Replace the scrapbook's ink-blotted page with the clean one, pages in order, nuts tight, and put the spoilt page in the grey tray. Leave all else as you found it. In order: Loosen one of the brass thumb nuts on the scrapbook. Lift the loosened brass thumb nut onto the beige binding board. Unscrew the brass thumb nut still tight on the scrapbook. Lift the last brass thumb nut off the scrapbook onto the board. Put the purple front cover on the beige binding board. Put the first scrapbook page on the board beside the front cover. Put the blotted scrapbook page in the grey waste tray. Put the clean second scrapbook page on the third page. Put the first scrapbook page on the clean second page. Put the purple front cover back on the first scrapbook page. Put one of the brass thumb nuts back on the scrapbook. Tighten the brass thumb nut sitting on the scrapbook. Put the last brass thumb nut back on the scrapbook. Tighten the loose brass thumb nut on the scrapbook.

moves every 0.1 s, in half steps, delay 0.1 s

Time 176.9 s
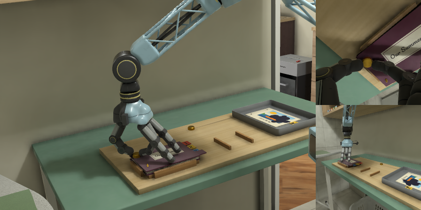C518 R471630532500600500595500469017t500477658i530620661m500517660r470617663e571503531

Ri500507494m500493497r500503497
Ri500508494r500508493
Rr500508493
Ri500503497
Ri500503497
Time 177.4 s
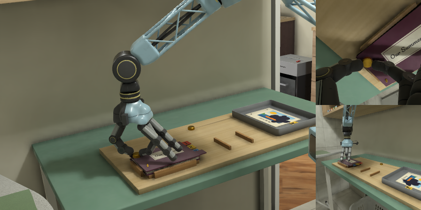C518 R471630532500600500595500469017t500477658i530625657m500517660r470625657e571503531

Ri500503497
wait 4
R500500500500538500500
R500500500500576500500
R500500500500598500500
R500500500500600500500
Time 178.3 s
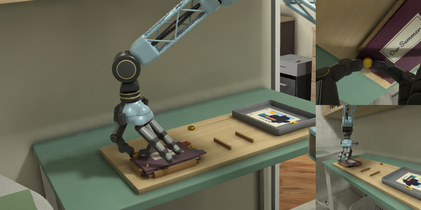C518 R470630532500600500585500447017t500477658i530625657m500517660r470626656e570501529

R502500501500602500500
R502500501500602500500
R502500501500602500500
R502500501501602498500
R502500501501602498500
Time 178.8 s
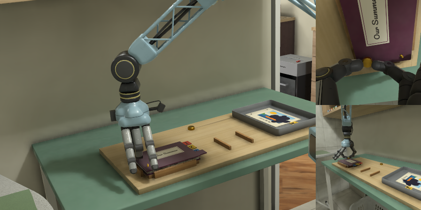C518 R470630532500600500512500401017t500477658i530625657m500517660r470626656e566496519

R502500501503602499500e479482452
R504498502502602501500
R504500500500602500500
R504500500500600500500
R504500500501600498500
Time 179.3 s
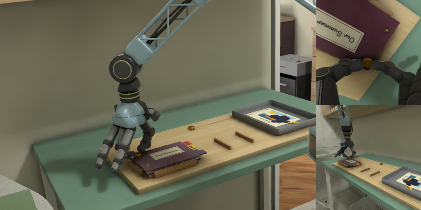C518 R470630532500600500429500429017t500477658i530625657m500517661r470626656e561493509

R504500500501604498500
R504500500500606500500
R504500500500606500500e478494449
R504500500501606498500
R503500499501606498500i500503497
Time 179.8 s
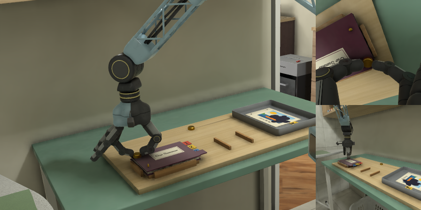C518 R470630532499600499401500513017t500478657i530625657m500518661r470626656e556491498

R503500499503606499500
R503500499503606499500
R503500499501606498500i500503497
R503500499500606500500
R503500499502604501500i500503497
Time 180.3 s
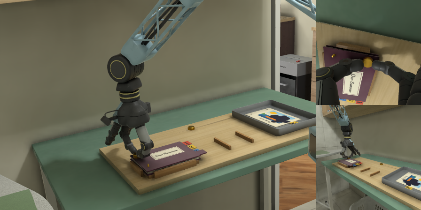C518 R470630532500600500452500587017t500478658i530626656m500518661r470626656e551491486

R503500497502602501500
R501500498500600500500
R501500498501600498500
R501500498501602498500
R501500498501602498500e479516452
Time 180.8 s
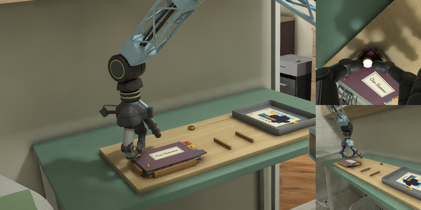C518 R470630532500600500539500592017t500477658i530627655m500518661r470626656e546493476

R501500498500602500500
R501500498502600501500
R500498500503602499500
R500498500501602498500
R500500500500598500500
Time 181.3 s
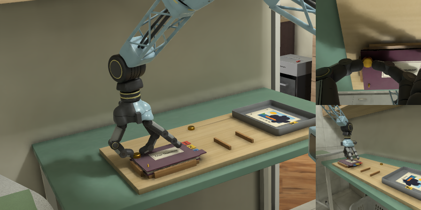C518 R470630532500600500596500527017t500477658i530627655m500517661r470626656e541497466

R500498500502568501500
R500498500500530500500
R500498500500506500500
hold
hold
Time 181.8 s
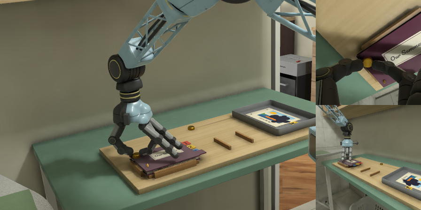C518 R470630532500600500598500478017t500477658i530627655m500517661r470626656e539500461

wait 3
R502498501
hold
hold
R502496501t500502499i500501499m500496498
R502496501500494500500t500501500i500501500m500499500
R500496500500462500500t500499500m500501500e504496506
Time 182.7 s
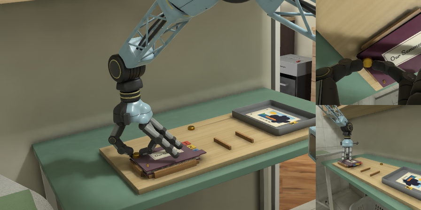C518 R470630532500600500598500479017t500477658i530627655m500517661r470626656e539500461

R501498498500426500500
R501498498500404500500t500498500i500500501m500502500
R502498501500398500500t500496500m500506500r500499500
R502498501500398500500t500493500i500498502m500508499r500499501
R500500500498398499500t500495500
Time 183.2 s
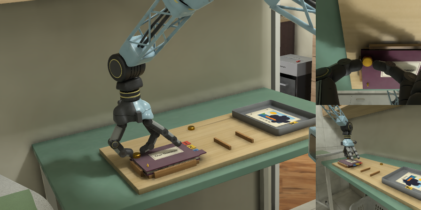C518 R470629532500600500588500547023t500474658i530627655m500521661r470625656e542497466

R500500500498398499500t500498500i500499501
R500498500498396499500i500501499
R501500498499396502500
R503500499499398502500i500501499
R502500501499398502500e517490537
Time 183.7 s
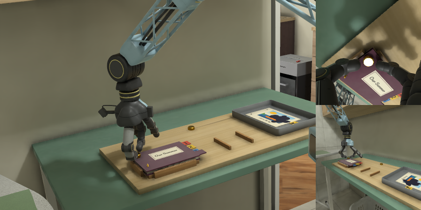C518 R470630532500600500517500598032t500471658i530624658m500526660r470625657e547493477

R500498500498398499500i500502498
R500500500498398499500
R502500501498398499500
R502498501500398500500
R501498498500398500500
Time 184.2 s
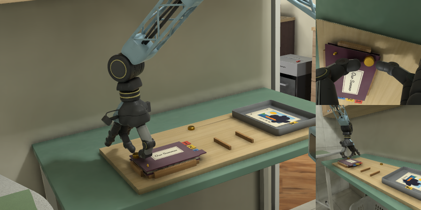C518 R470630532500600500433500575032t500471658i530623659m500526660r470625657e552491488

R500500500499398502500
R500500500497398501500
R502498501498398499500
R500498500498398499500
R500500500500398500500e517506537
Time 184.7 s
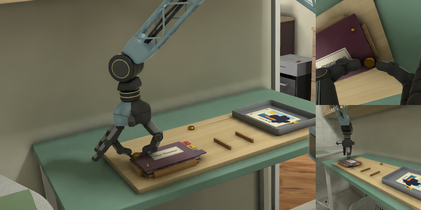C518 R470629532500600500400500494032t500471658i530623659m500526660r470625657e557491499

R502500501500398500500
R501500498500396500500
R502500501498398499500
R501500503498398499500
R500498500497398501500
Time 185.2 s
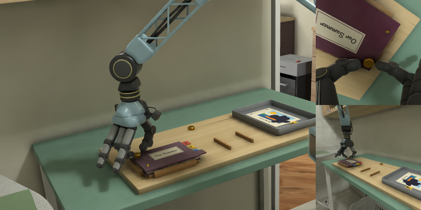C518 R471630532500600500443500418032t500471658i530623659m500526660r470625657e561492509

R500498500499398502500
R502500501500398500500e515514537
R500500500500398500500
R498500499498398499500
R502500501498400499500
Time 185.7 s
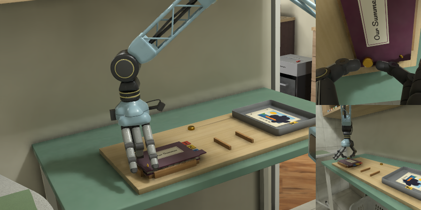C518 R470629532500600500530500405032t500471658i530623659m500526660r470625657e566496519

R500500500500400500500
R500500500499402502500
R501500498500402500500
R502500501498414499500
R500498500500448500500
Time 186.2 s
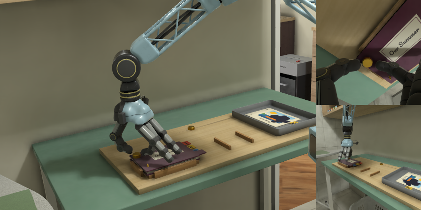C518 R471629532500600500592500462032t500471658i530623659m500526660r470625657e570502530

R500500500
R500500500500498500500
hold
R500498500
hold
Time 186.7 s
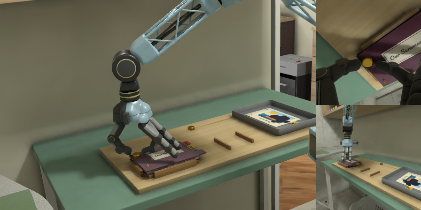C518 R471630532500600500597500476032t500471658i530623659m500526660r470625657e571503532

hold
R501502498t500503500i500502498m500498500
Rt500505500m500495500
R501502498t500505500
Rt500504500m500495500
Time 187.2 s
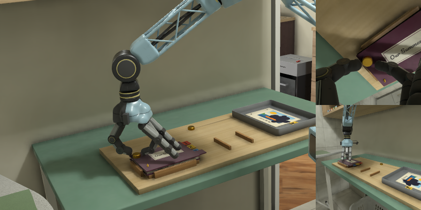C518 R471630532500600500597500476026t500474658i530622659m500523660r470625657e571503532

Rt500503500m500495500
R500500500t500503500m500495500
Rt500498500m500495500
Rm500495500
Rt500502498i500502498m500497498r500499501
Rt500506497i500499501m500492495r500494505
Rt500510496i500495504m500487492r500493506
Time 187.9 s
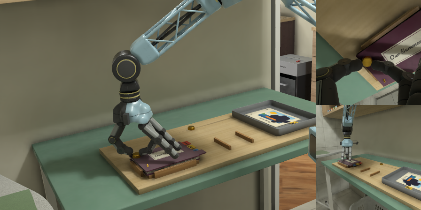C518 R471630532500600500597500476017t500476658i530622659m500516661r470625657e571503532

Rt500510496i500492506m500485492r500492506
Rt500511495i500491507m500484491r500492506
Ri500506495r500508493
Rt500510495i500507495r500508493
Ri500504496r500508493
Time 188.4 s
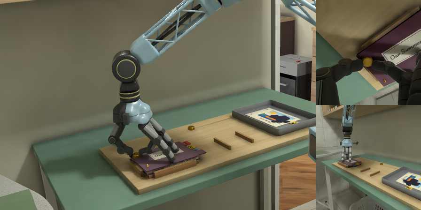C518 R470630532500600500597500476017t500477658i530615665m500517660r470617663e571503532

Ri500503497r500504497
Rr500501499
Ri500504497r500501499
hold
hold
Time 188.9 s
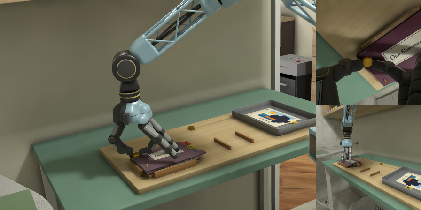C518 R470630532500600500597500476017t500477658i530618663m500517660r470625657e571503532

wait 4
R500502500
hold
hold
R500502500500538500500
R500502500500576500500
R500502500500598500500
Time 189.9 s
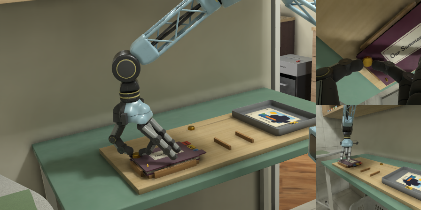C518 R470630532500600500592500461017t500477658i530621661m500517660r470626656e571503531

R503502499500602500500
R502502501500602500500
R502502501501602498500
R502502501501602498500e479480452
R502502501500602500500
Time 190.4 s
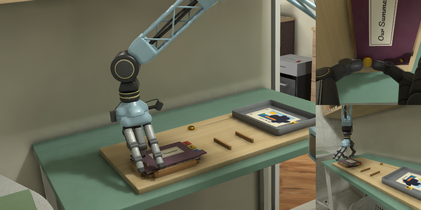C518 R470630532500600500528500404017t500477658i530621661m500517660r470626656e567497522

R503502499502602501500
R503502499500602500500
R504502500501602498500
R504502502500602500500
R504502500500602500500
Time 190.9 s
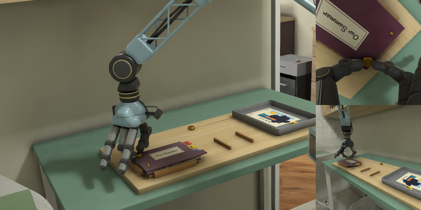C518 R470630532500600500442500419017t500477658i530621661m500517660r470626656e562493511

R504502500500602500500
R504502500501604498500
R505502498501606498500
R505502498501606498500
R505502498501606498500
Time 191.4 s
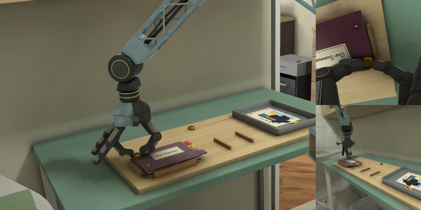C518 R470630532500600500400500497017t500477658i530621661m500517660r470626656e557491501

R503502497501606498500e476498449
R504502495503606499500
R504502495503606499500
R504502495500606500500
R502502496500606500500
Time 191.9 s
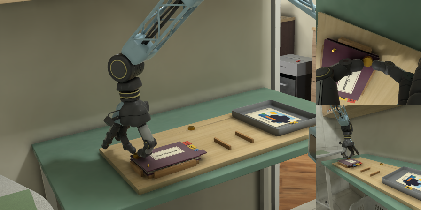C518 R470630532500600500438500578017t500478658i530621661m500518661r470626656e552491489

R502502496500604500500
R500502496501602498500
R502502496501600498500
R502502496501600498500
R501502498502602501500
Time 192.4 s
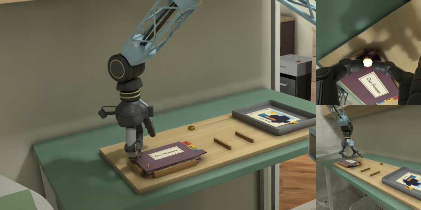C518 R470630532500600500524500597017t500478658i530621661m500518661r470626656e548493479

R501502498502602501500e477516451
R499502497501602498500
R498502499501602498500
R500502500501602498500
R500502500502600501500
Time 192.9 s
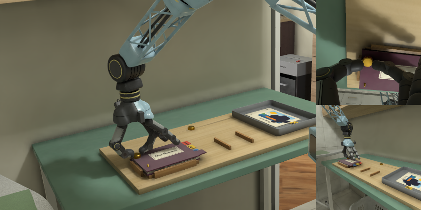C518 R470630532500600500591500542017t500478658i530621661m500517661r470626656e542496468

R500502500500598500500
R500502500500570500500
hold
R502502501501506498500
hold
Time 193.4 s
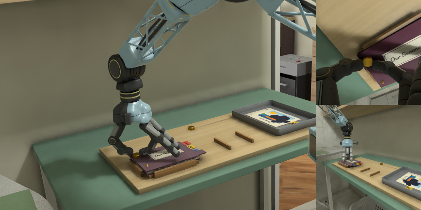C518 R470630532499600500599500485017t500478658i530621661m500517661r470626656e539500461

hold
R502500501500498500500t500506497i500502498m500490495
R502500501500492500500t500501499i500501500m500498499
R502500501500458500500t500499500m500501500
R502500501500422500500e511486526
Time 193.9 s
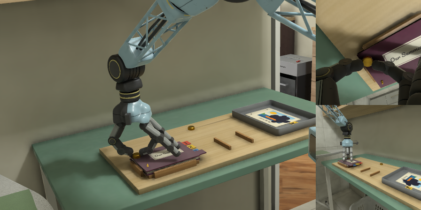C518 R470630532500600500599500489017t500477658i530620661m500517661r470626656e539500461

R500498500498402499500t500498500m500502500
R500498500498400499500t500496500i500502499m500505500r500500501
R500498500499398502500t500493500i500503498m500508500
R503500499499398502500t500495500r500499501
R501498498500400500500t500498500i500502498
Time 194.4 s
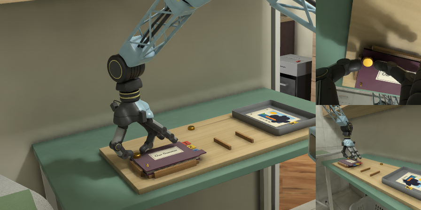C518 R470630532500600500574500568028t500472658i530623659m500524661r470626656e543496470

R500498500498400499500
R500500500498400499500e517490537
R502500501497398501500m500500499
R501500498499396502500
R500498500500396500500
